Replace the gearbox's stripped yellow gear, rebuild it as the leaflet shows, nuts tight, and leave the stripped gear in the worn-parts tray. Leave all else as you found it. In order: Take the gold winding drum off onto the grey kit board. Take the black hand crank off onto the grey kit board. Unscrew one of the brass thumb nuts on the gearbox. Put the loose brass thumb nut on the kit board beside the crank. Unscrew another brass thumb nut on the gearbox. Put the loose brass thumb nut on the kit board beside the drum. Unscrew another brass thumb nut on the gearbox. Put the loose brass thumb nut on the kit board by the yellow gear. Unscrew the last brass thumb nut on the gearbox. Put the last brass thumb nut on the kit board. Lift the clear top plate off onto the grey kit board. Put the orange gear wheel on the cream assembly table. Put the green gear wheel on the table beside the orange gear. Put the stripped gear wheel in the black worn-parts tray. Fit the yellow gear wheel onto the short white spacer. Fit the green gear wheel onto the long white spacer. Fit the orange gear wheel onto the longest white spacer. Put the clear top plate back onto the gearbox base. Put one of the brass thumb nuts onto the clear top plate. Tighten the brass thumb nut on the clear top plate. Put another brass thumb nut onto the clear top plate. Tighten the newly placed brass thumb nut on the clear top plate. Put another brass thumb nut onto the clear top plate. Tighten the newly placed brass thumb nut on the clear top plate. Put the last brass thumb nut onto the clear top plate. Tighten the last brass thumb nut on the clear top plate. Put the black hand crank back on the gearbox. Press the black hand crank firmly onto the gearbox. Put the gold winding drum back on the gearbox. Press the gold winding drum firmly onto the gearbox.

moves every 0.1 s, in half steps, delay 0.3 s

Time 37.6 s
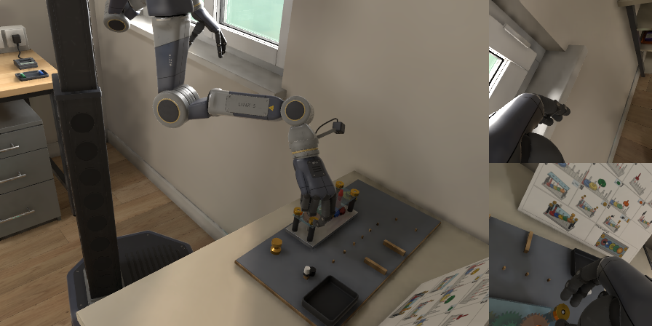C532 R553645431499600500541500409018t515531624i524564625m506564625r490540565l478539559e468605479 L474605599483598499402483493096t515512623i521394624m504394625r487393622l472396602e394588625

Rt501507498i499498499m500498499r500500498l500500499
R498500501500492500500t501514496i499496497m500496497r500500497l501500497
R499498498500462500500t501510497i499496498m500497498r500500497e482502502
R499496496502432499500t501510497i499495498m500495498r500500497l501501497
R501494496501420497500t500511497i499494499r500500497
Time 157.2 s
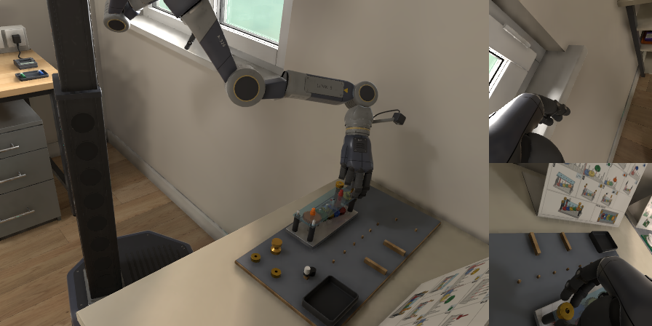C532 R584646462501600499492500400022t515528624i524566625m506566625r490540563l479540557e507589481 L474605599483598499402483493096t515512623i521394624m504394625r487393622l472396602e394588625

hold
Rt499500500i500500499m500501500
R497498499500488500500t500505499i499498499m500498499r500500498l500500499
R498498501500448500500t501511497i499495498m500496498r500500497l501500497
R496496501500410500500t501512497m500495498
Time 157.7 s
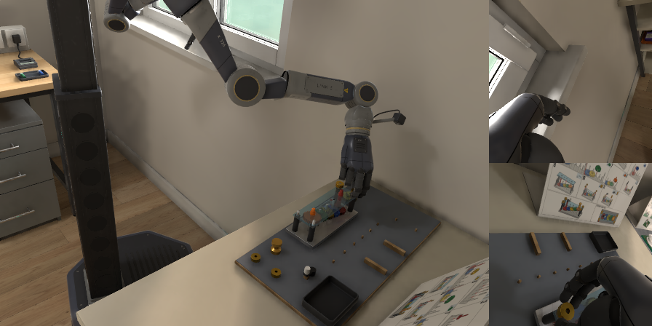C532 R584646462501600499492500400018t515530624i524562625m506563625r490540566l478539560e507589481 L474605599483598499402483493096t515512623i521394624m504394625r487393622l472396602e394588625

R496496499500396500500t501512497i500494499m500494498r500500497
R499496496500394500500t500511497r500500497l500500498
R501496496500394500500t499511497i499493498l500500498e436520464
R501496496499402498500t499509498i499495499m500496499e454508449
R501498497501442497500t500503499i500499500m500499500r500500501l500500501
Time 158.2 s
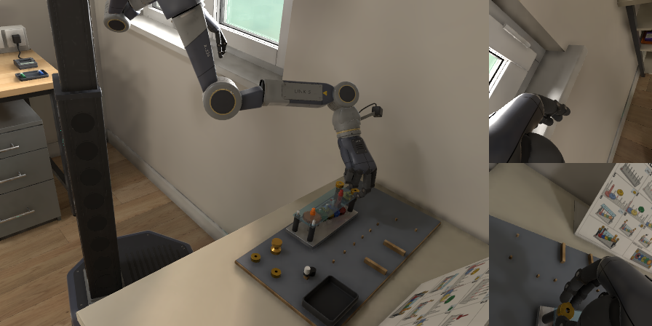C532 R584646462500600500557500418014t517532624i524561625m506562625r491540562l479540557e488600476 L474605599483598499402483493096t515512623i521394624m504394625r487393622l472396602e394588625

R499500498501488497500t500500499i500502500m500501500
R501500497500542500500t500499500i500503500m500503500e517500524
R501498497500584500500t500499500i500503500m500503500
R498496501500602500500
R496496501500610500500
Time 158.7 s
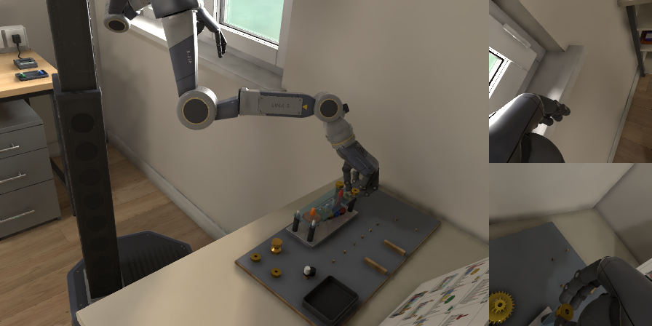C532 R584646462500600500589500455017t517530624i524562625m506562625r491540562l479540556e483601472 L474605599483598499402483492096t515512623i521394624m504394625r487393622l472396602e395588625

R498498501500612500500
R499502498500606500500t499500500i500502500m500501500r500500502l500500501
R497500499498568501500t499499500l500500502
R496498501498524501500m500501500
Rt499499500m500501500r500500502
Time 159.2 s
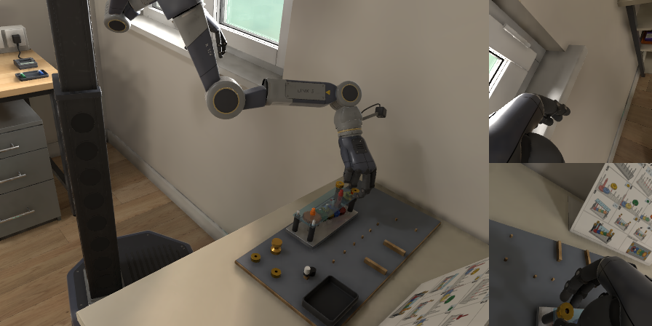C532 R584646462501600501512501401020t517529624i524564625m506564625r491540562l479540556e504591480 L474605599483598499402483493096t515512623i521394624m504394625r487393622l472396602e395588625

R497496499l500500501
hold
hold
Rt500501500
Rt500505499i499498500m500498500
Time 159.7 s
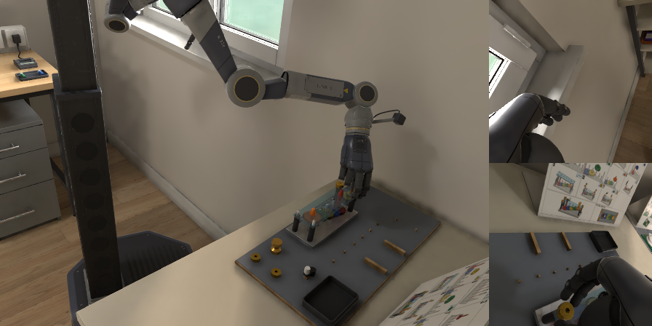C532 R584646462501600500492500400023t515528624i524566625m506566625r491540565l478540559e507589481 L474605599483598499402483492096t515512623i521394624m504394625r487393622l472396602e394588625

Rt500503500i500497500
R497498499500490500500t500503500i500499500m500499500
R497496499500452500500t500507498i500498499m500498499r499500498l501500499
R496494499500414500500t501512496i499496498m500495498r499500497l501500497
R496494499500396500500t501512496
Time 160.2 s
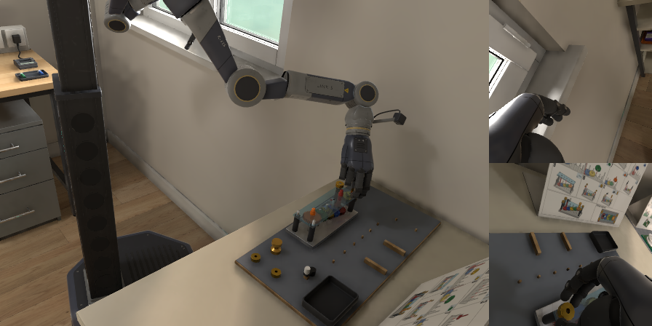C532 R584646462501600500493500400019t515530624i524564625m506564625r491540565l478540559e507590481 L474605599483598499402483493096t515512623i521394624m504394625r487393622l472396602e394588625

R497494497500392500500t500511497i499496499m500495498r500500497
R500494494500394500500t498510497m500495498r500500497l501500498e432522472
R502494495499400498500l500500498e451506454
R501496496501436496500t497511497r500501497l500500498
R499498496501476497500m500496499r500501497l500500498
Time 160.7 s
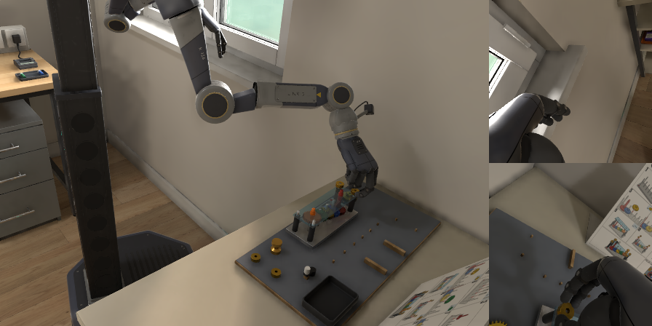C532 R584645462499600500571501429014t518533623i523562624m506563624r490540562l479540556e485600474 L474605599483598498402483492096t515512623i521394624m504394625r487393622l472396602e394588625

R499500496l500501498
Rr500501498l500501498
Rt496511496
Rr500501499l500501499
Rt497509497i500498500m500496499
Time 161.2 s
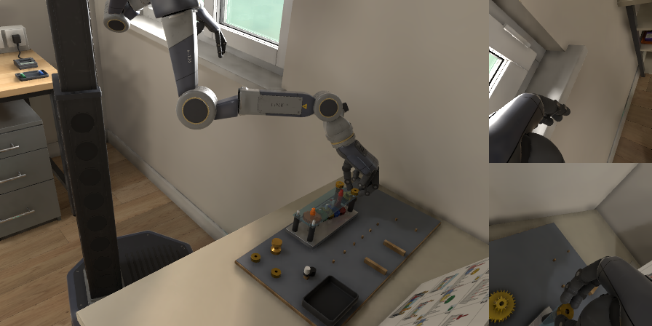C532 R584645462500600500592500462014t518533624i523561624m506563624r490541558l478540553e481601470 L474605599483598498402483493096t515512623i521394624m504394625r487393622l472396602e394588625

R501502496500502500500t499503499i500499500m500499499
R501504496500508500500t501499500i500501500m500501500l500499501
R500502494500542500500t501498500i500502500m500502500r500499500e517502528
R500500494500582500500t500499500i500503500m500502500e539496543
R498500501500602500500
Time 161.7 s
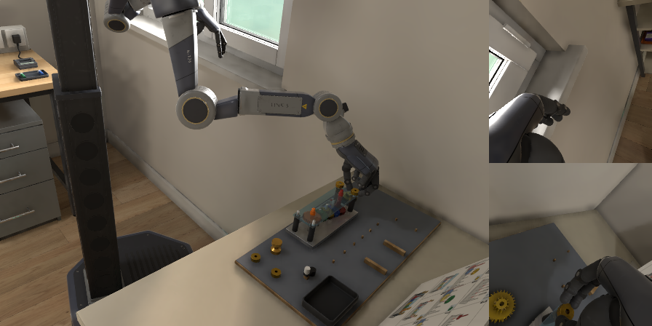C532 R584645462500600500592500461015t517532624i523561624m506563624r490542557l478541552e481601470 L474605599483598498402483493096t515512623i521394624m504394625r487393622l472396602e394588625

R499496503500608500500i500501500
R499496503498608501500i500498500
R498498501498606501500t498502500i501501501m500499501r500500507l501499506
R498500501498572501500i501499501m500497501r500500509l501499507
R497500499t498503499i500501500m500500501
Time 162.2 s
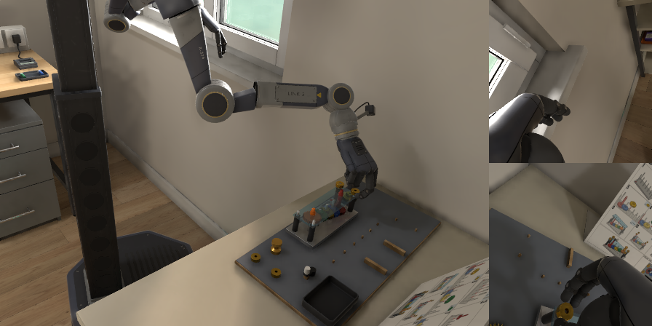C532 R584646462500600501534501406020t517529624i523564624m506565624r490541557l478540552e498595479 L474605599483598499402483493096t515512623i521394624m504394625r487393622l472396602e394588625

R497500497500504500500t500508498i499497499m500497499r500500501l501500500
R497498499500496500500i499498499r500500497l501500497
R497496499500462500500t500506499i500499500m500499499
R497494499500418500500i500499500m500498499r500500497l500500498
R497492499500396500500t500507498i500498500r500500497l500500498
